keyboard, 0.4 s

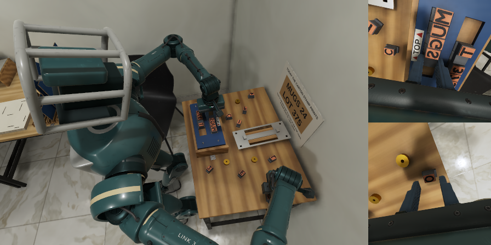R 215 804 163, 0 100 0, -7 0 -100, 37. L 21 769 515, 0 100 0, -99 0 -13, 23. Base. Camera 856, -12 84 54, 99 14 0

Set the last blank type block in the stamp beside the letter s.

L> f3 x9
